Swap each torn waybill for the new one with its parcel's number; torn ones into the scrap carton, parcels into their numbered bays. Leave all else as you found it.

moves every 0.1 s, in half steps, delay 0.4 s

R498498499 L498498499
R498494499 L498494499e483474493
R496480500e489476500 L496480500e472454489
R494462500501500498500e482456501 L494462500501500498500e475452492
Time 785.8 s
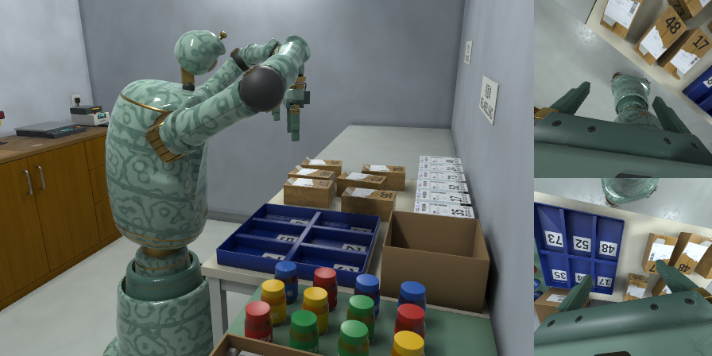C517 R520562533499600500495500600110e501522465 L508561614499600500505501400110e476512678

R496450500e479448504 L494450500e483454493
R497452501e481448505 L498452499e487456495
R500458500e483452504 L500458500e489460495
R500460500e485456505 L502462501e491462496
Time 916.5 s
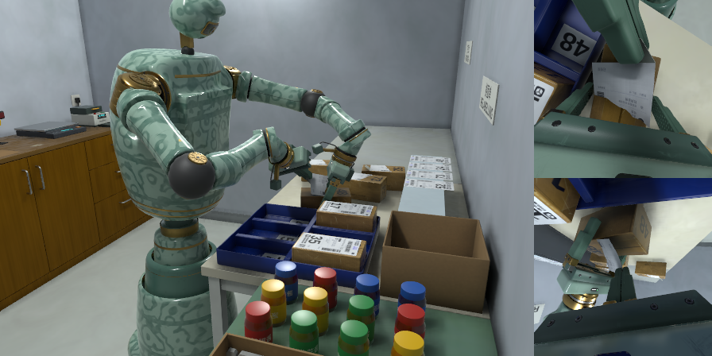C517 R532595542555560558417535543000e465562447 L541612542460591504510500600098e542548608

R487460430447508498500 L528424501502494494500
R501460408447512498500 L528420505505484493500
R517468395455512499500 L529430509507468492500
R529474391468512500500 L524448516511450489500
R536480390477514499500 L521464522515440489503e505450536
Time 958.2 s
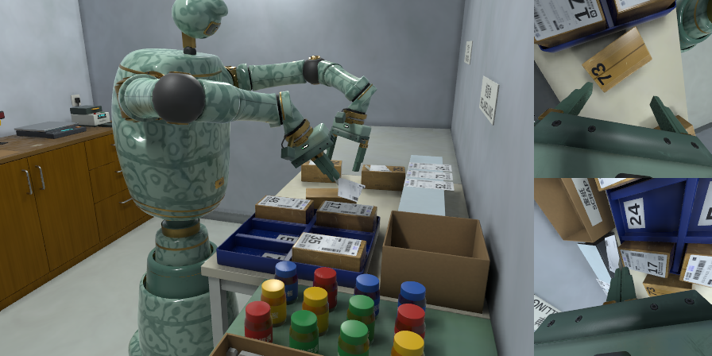C517 R545580489561579501424559529000e464523436 L556587551477597497435487574101e544521618

R556508421488508497500e520504510 L515484532509434493500
R564522438491506494500 L513486531509432493500
R569532452494502493500 L513486531509432495500e491480522
R571538464497500492500 L514488529506432496500e493488523
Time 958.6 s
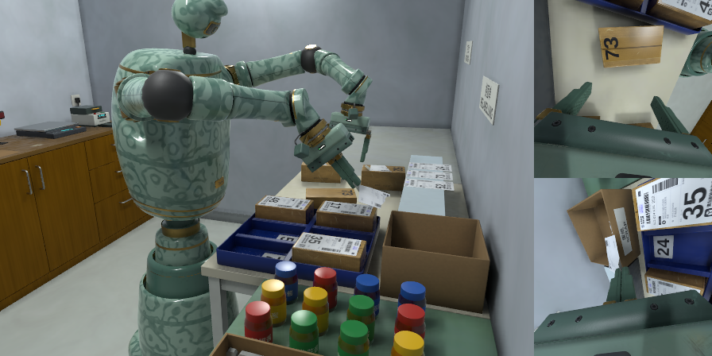C517 R553578466561577484427563526000e460522434 L559583558485599498406486532104e542512624

R571540468497500492500 L516490530506432496503e492490525
R555530477 L517490528505432498500e494494521
R525514493 L517490528503432497500e495500522
R506502502 L517490528502432496500e496504526
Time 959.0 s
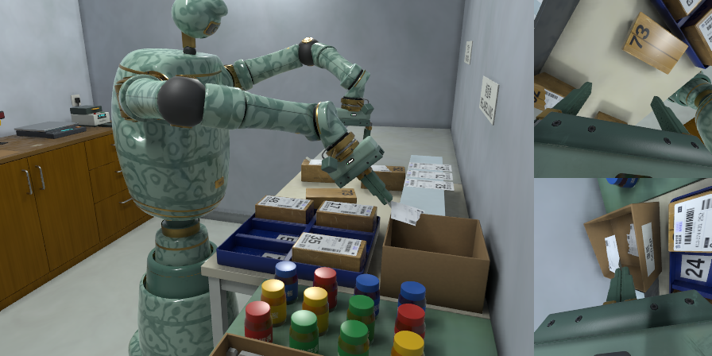C517 R567583452563574478430567525000e466525437 L562581565491600499403490480104e540506629

L515492528502432496500e493496523
R499500502501500498500 L515494528502432496500e492494520
L517494526502432496500e494506526
R500498500500500500540 L519492527502432496500
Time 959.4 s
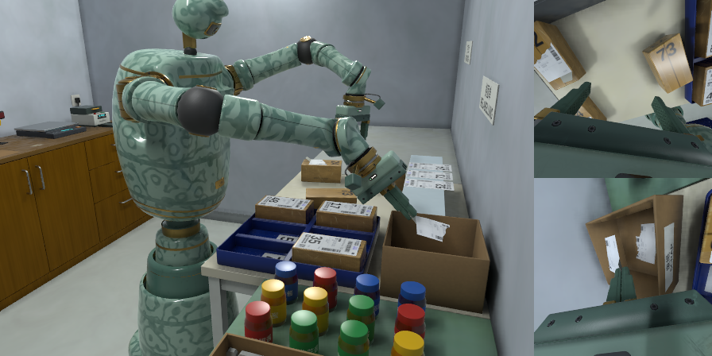C517 R577589448565572477432569524000e473530441 L566579571494600498426494433107e538505634

L517492528502432496500e492496519
L515492528500434496503e494502519
L515494526500438496500e493498517
L513496520502452496500e496498509
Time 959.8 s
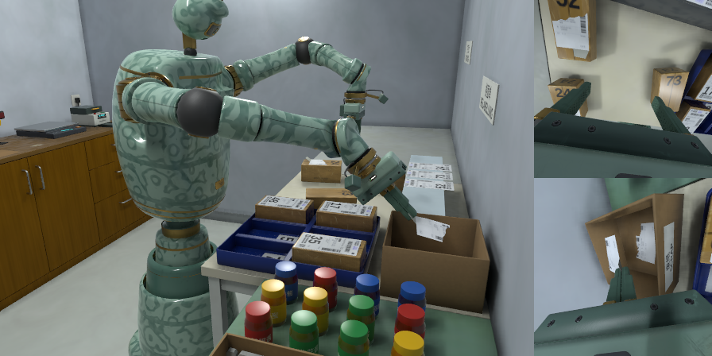C517 R577589448565572477432569524002e473530441 L570578577498600497469497405107e537505640

L506496511501472498500e500504504
L500498504500488500500e500506504
hold
hold
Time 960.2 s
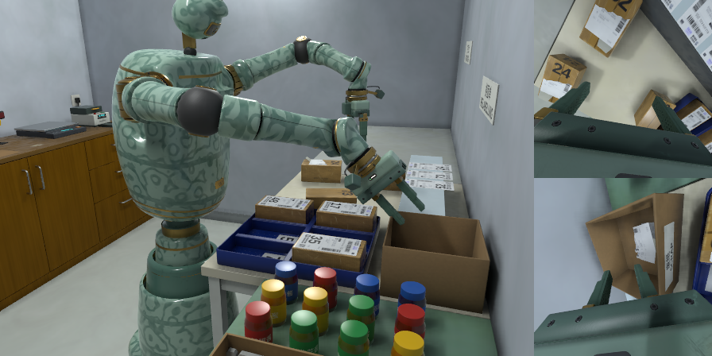C517 R577589448565572477432569524040e473530441 L574576583503600498516498401110e535504644

hold
hold
R459478509495492507500 L491498544504478502500
R425458519489482517496 L483500590507456503500e474510565
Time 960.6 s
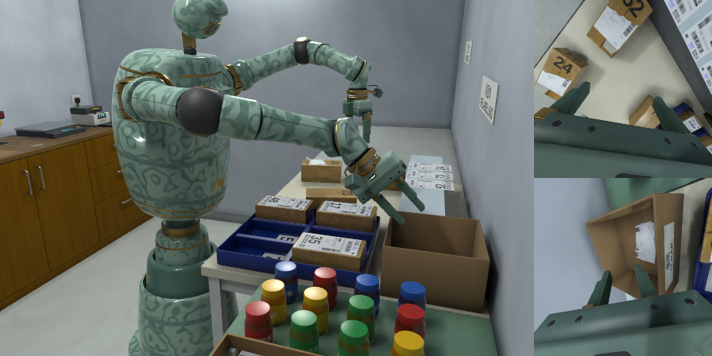C517 R577589448565572477432569524040e473530442 L574576584503600499525498403110e535505645

R422456537485468522500 L476498607507448503500e467518577
R439470555483456526495 L478500608507448503500e464522574
R461486564483450526500 L481500605509448504500e463530569
R477498568484448524494 L480500606509446504500e461532564
R486504572485448522500 L480500608509446504500
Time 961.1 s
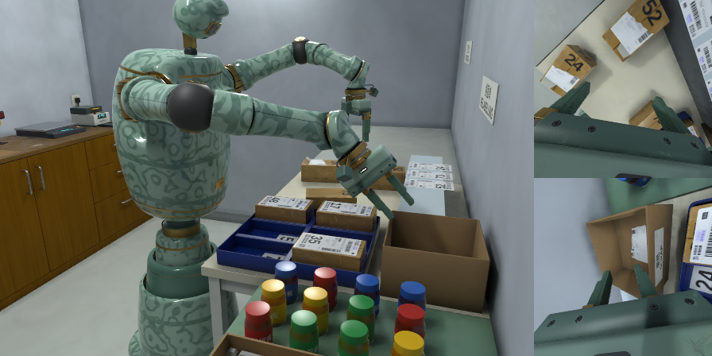C517 R569584450563575478427566517037e468526438 L573576593502600502540501409110e532506651

R492506572487446523495 L479500606509448504500
R495506571487446523500 L479500606511448505500
R495508571485446520495 L479500606511448505500
R496508569485446520500e543490537 L477500605509448504500
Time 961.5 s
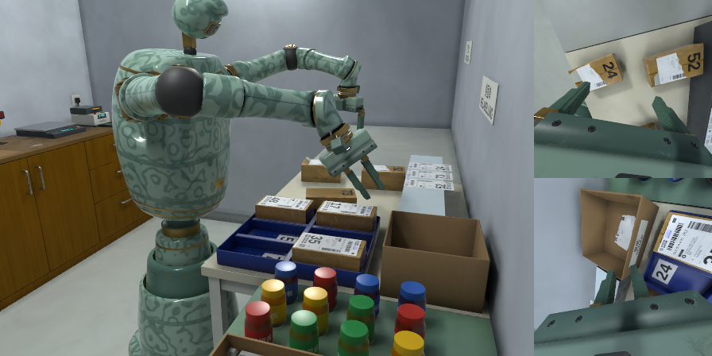C517 R560580463554583489417552481026e466520437 L569576616498600508573507432110e524512667

R494508569485446520495 L478500597509450504500e461540538
R494508569485448520500 L486500561506468502500e476532521
R494510567485448520497 L495500522e494508504
R496508563485446520500 L501498503
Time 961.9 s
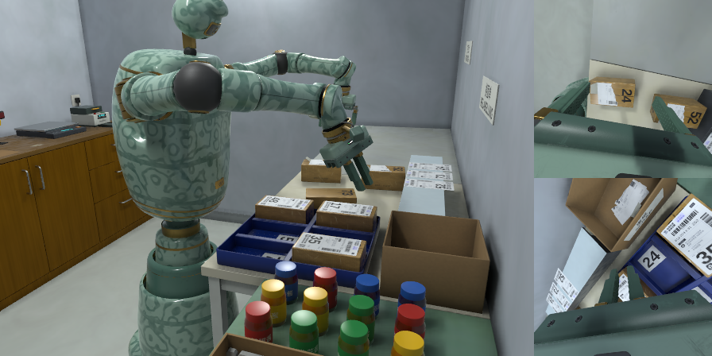C517 R558582479542591499425534443016e473519443 L564576639491599512593512466110e513516678

R496508563485446520494
R494506562486450518500 L497500501502500501500
R495506556487456516500
R496504535493472512500
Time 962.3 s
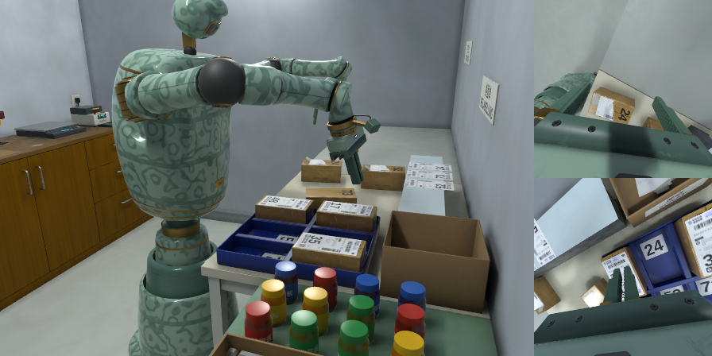C517 R557584494526596503450516415006e483518452 L562576652487598513598515489110e507522684

R498502516498486506500
hold
R499498502
hold
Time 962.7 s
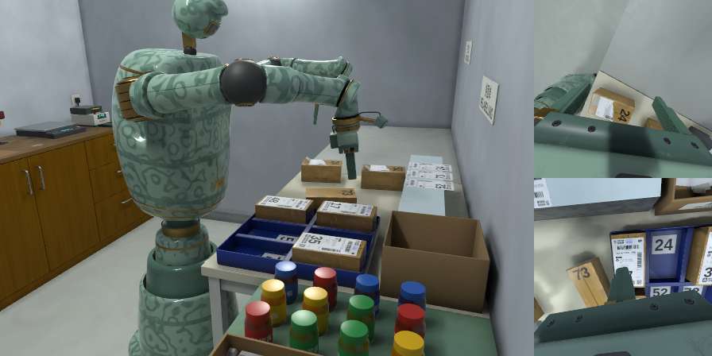C517 R557586507511599500485502401000e492519464 L562576652487598514598515490110e508521683

hold
hold
B500500494
B500501484
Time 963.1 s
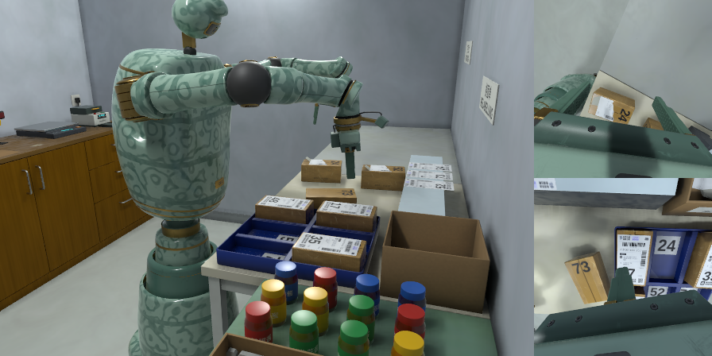C517 R556586510509600500491500400000e494520467 L562576652487598514598515489110e508521683

B501502472
B501502461
B501502451
B502503442
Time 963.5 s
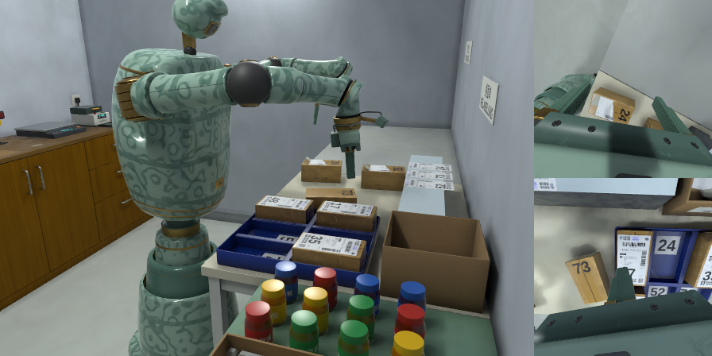C517 R556586509509600500490500400000e493520466 L562576651487598514598515489110e508521683

B502503435
B502504430
B502504426
B502504423
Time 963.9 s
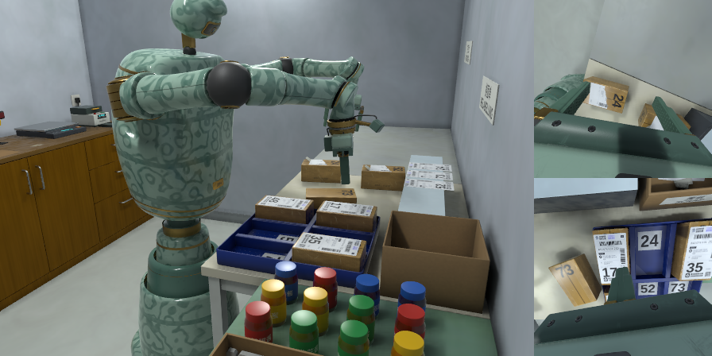C517 R550586495509600499479500402000e482520460 L572576636488598515596515478110e522521674

B502504423
B502504425
B502503428
B502503434
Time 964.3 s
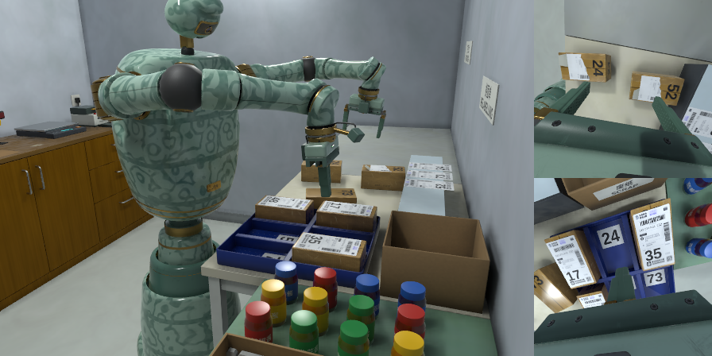C517 R533586472508600497459501409000e460520452 L584576605492598518589515458110e544521652

B502503441
B501503449
B501502458
B501501468
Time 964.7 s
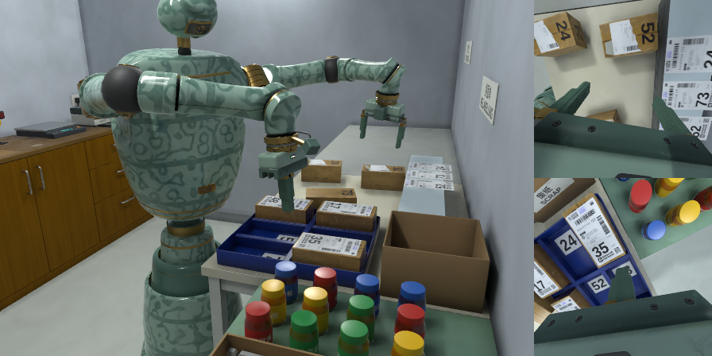C517 R510586452507600495439501421000e434520449 L590576570496598519577515439110e561521625

B501501480
R499500502499500502500 B500501491
hold
R499498502
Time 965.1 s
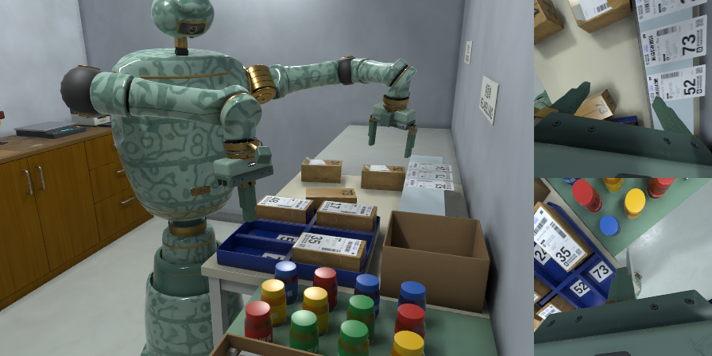C517 R491586441507600494427501432000e416520450 L590576544499598519567515427110e570521603

R498498499
hold
hold
hold
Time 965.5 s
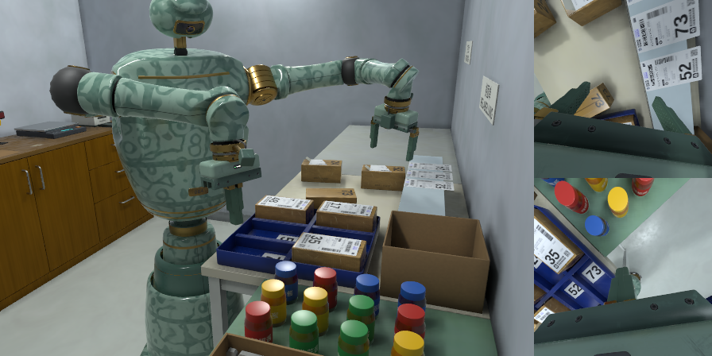C517 R487586439505600493425500434000e412520451 L589576538500598519564515424110e571521598

L534504516503484499500
L569510532505470498500
L584514538505464498500
L584514538506464496500
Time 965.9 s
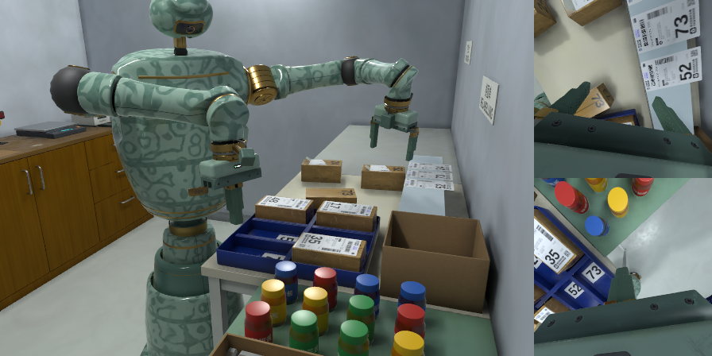C517 R487586439505600493425500434000e412520451 L589576538500598519564515425110e571521598

L582514538506464496500
L579514534506466496500
L574522526506472496500
L565532516504480495500
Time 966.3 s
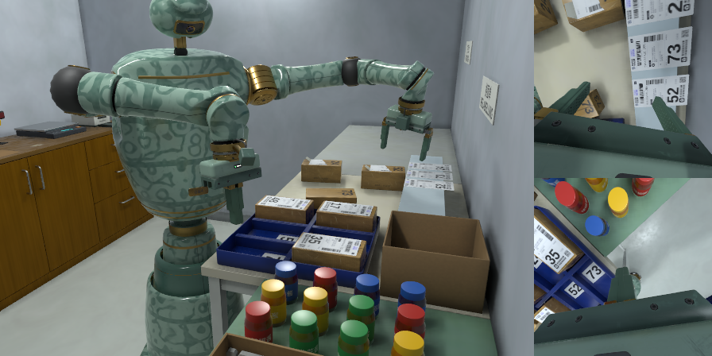C517 R487586439506600493425500434000e412520451 L601578544497598522577516438110e572522597

L552540504502490496500e506524448
L539544494
L521534496
L508516497499500497500
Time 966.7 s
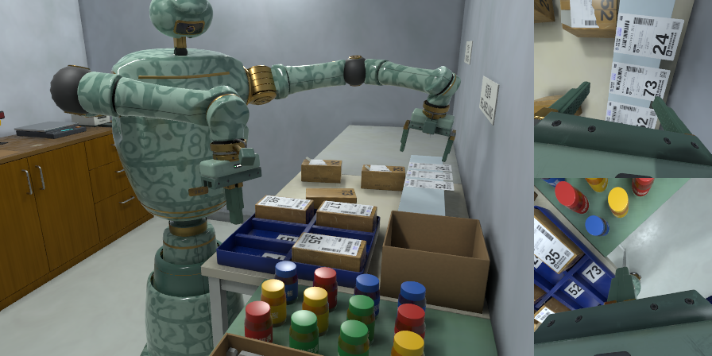C517 R487586439506600493425500434000e412520451 L618582550492597525590518460110e573521589

hold
hold
hold
hold
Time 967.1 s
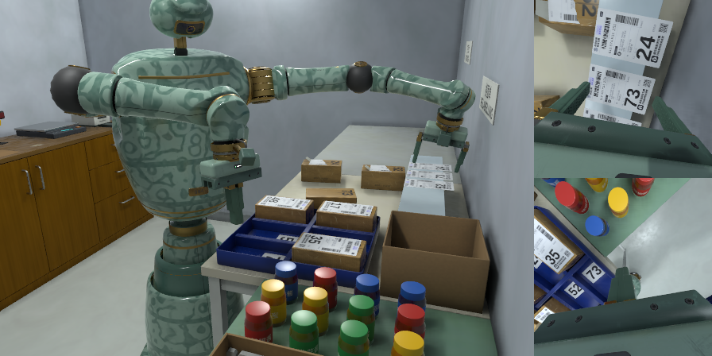C517 R487586439505600493425500434000e412520451 L627591550492596525592517464110e574526579

hold
hold
L498498499
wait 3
L497504501501500503500
L497512501503500503500
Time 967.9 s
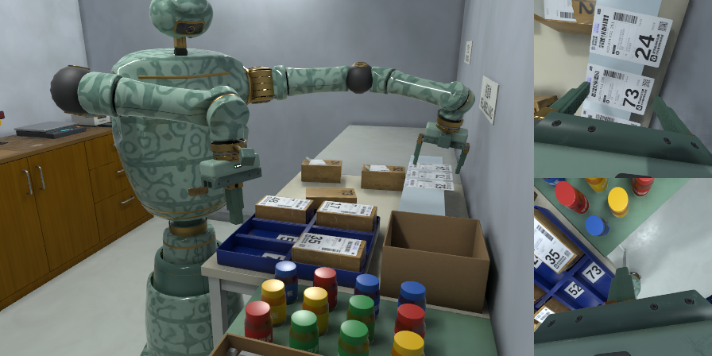C517 R487586439505600493425500434000e412520451 L627592550493597525592516464110e574526579

L498514499502500505500
L497516501502500505500
L497518503502500505500
L494518504502500505500
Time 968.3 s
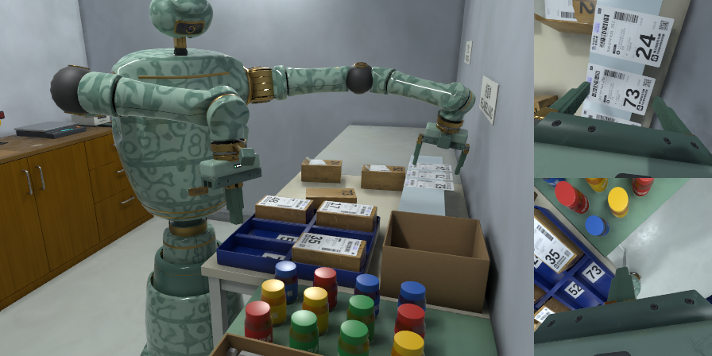C517 R487586439506600493425500434000e412520451 L627592550491596525592518464110e574526579

L492518503501500507500
L492516503502500505500
L495510502501500503500
L497500503
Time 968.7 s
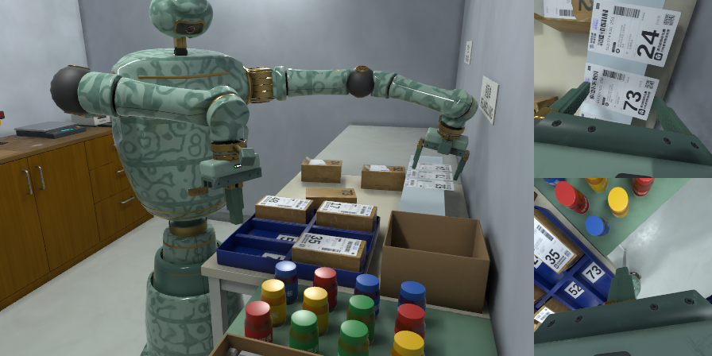C517 R487586439506600493425500434000e412520451 L626597550487595527591522465110e574528574

L497490501
L497480501
L497474503
L497474503
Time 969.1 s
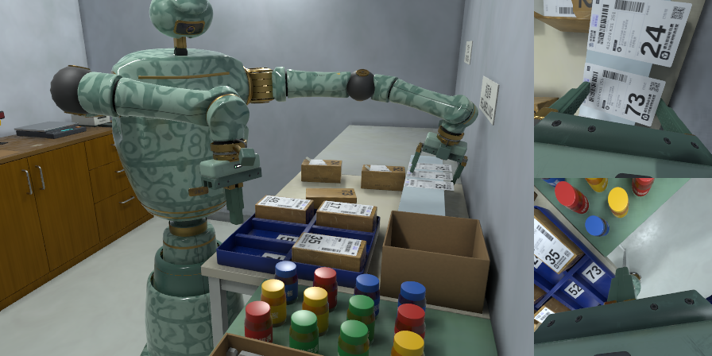C517 R487586439505600493425500434000e412520451 L625600550484595528590526465110e574531572

L495474502
L490476503
L485478505
L482480508499500497500
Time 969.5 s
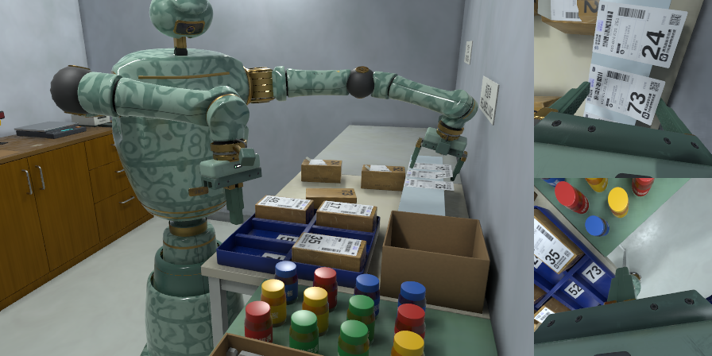C517 R487586439505600493425500434000e412520451 L625595551484595528590525465110e574529574

L481484510499500493500
L478488511497500490500
L477494508496500490500
L483498506495500491489
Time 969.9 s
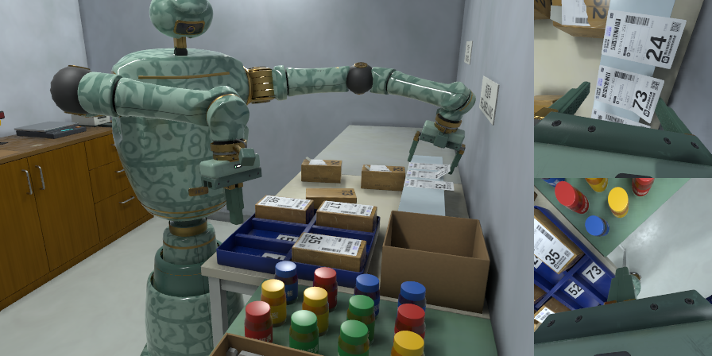C517 R487586439505600494425500434000e412520451 L622590551485595528590525465110e574526578

L497500501498500495500
L513502494499500497472
L521504491
L523504492499500497478
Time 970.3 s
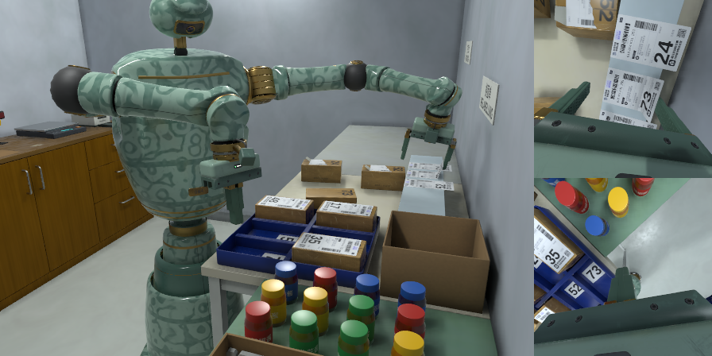C517 R487586439506600494425500434000e412520451 L618588553492596526592517464110e573525590

L520502493
L520502493499500497478
L521502491
L520502493499500497478
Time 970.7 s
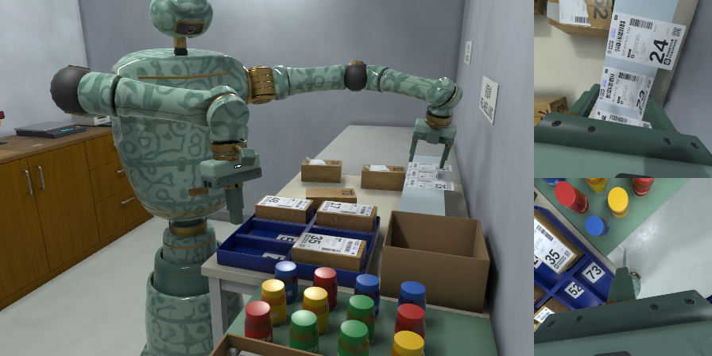C517 R487586439505600493425500434000e412520451 L621589552494597525592515464063e573525590

L520502493
L520502493
L512500496
hold
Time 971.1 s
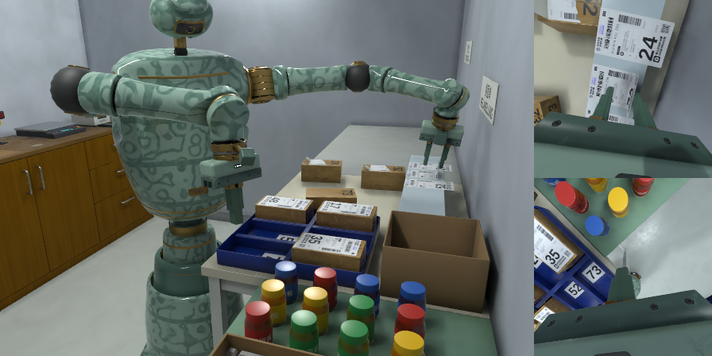C517 R487586439505600493425500434000e412520451 L626590550496597524592513464019e574525585

hold
L499498502501500498489
hold
hold
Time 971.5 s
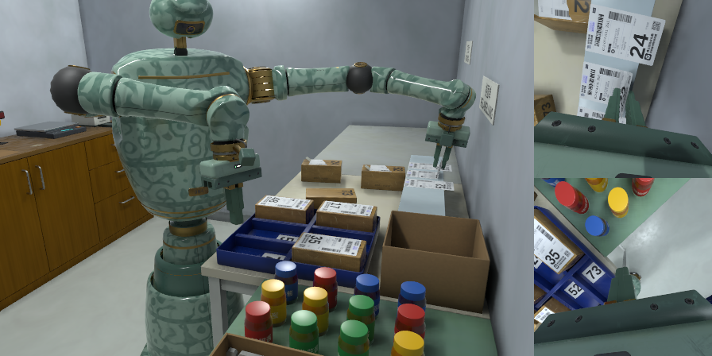C517 R487586439505600493425500434000e412520451 L629591549496597524592513464011e574526579

hold
hold
hold
hold
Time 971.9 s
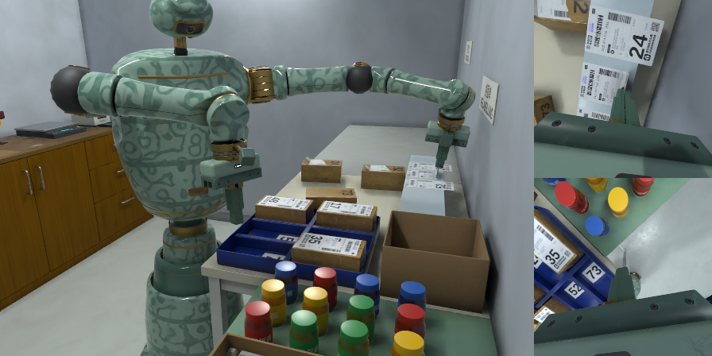C517 R487586439505600493425500434000e412520451 L629590549497597524592512464000e574526579

hold
L490478503
L484456507
L475448509499500502500
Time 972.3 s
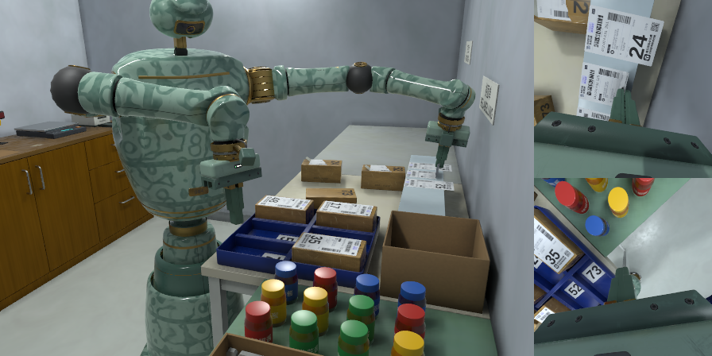C517 R487586439505600493425500434000e412520451 L629590549497597524592512464000e574526580

L472448510
L477442508
L483434506
L477426499499508502500
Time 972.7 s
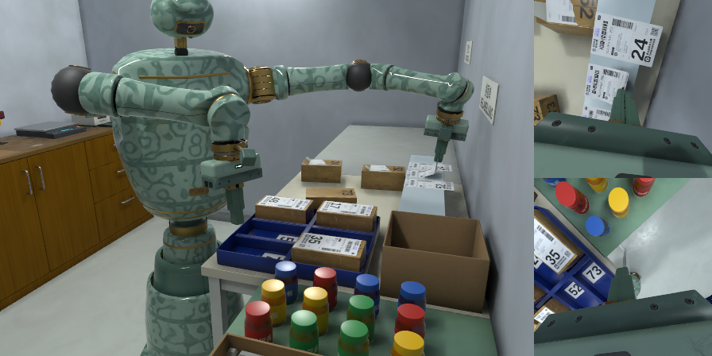C517 R487586439505600494425500434000e412520451 L627584550497597524592511464000e574524583

L466424488497518503500
L453448472494536504500
L441478459491552505500
L433492451490560504500
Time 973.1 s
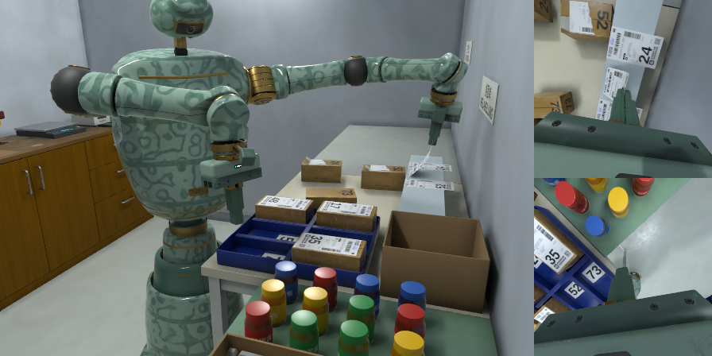C517 R487586439505600494425500434000e412520451 L623571551497597523592512463000e573521589

L430496448490562504500
L430496448490564504500
L430496448489564506500
L430498448489562506500
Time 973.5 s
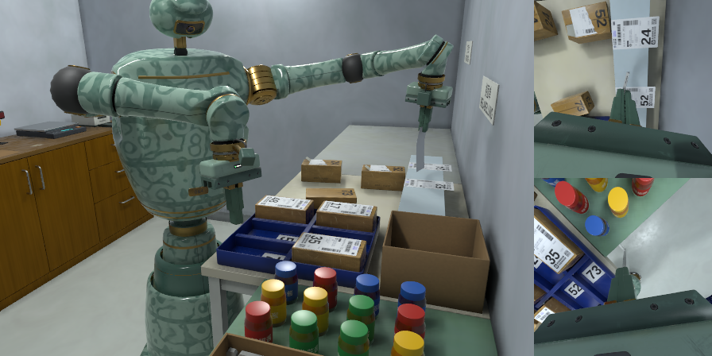C517 R487586439505600494425500434000e412520451 L612562544502598518576511436000e572519594

L429498447490562504500
L427498445492564503500
L427498445493564501500
L427500447494564500500
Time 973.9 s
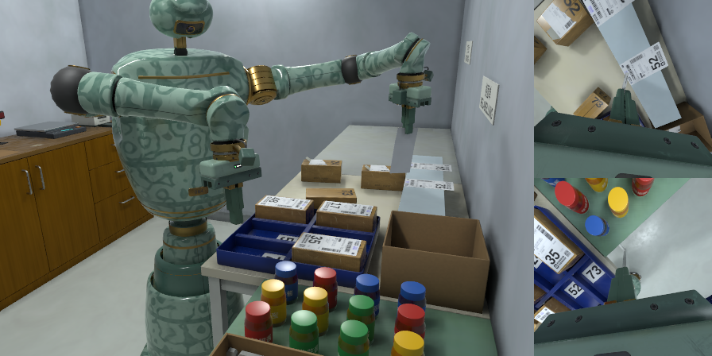C517 R487586439505600493425500434000e412520451 L597561533505599509538506408000e572520596

L427500447497564497500
L427502447499562493500
L427504445499562491500
L427504445500562489500
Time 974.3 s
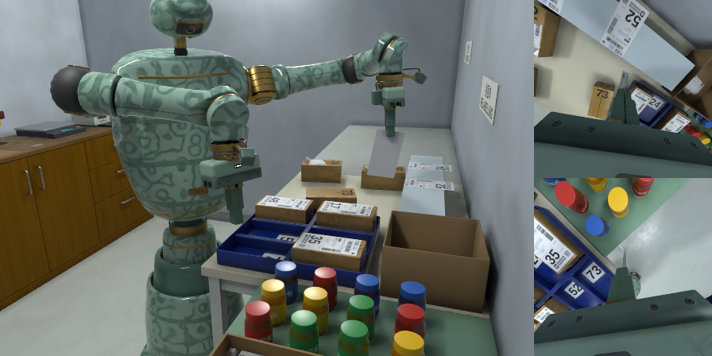C517 R487586439505600493425500434000e412520451 L581561522507600500491501400000e572520594

L427504447500560489500
L427502447500560489500
L429504447501562487500
L430504448499562487500
